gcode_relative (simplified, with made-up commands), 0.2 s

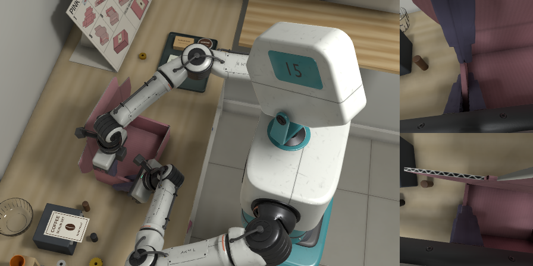R 546 38 909, 8 0 -100, -7 -100 -1, 0. L 531 45 840, 71 -5 -70, -7 -100 0, 9. Base. Camera 83 718 2399, 14 -51 -85, -95 -30 2

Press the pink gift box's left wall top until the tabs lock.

T1 G91 G1 X0.0 Y0.1 Z-2.4
T2 G91 G1 X0.0 Y0.0 Z0.0 A0.0 B0.0 C0.0 S7.2
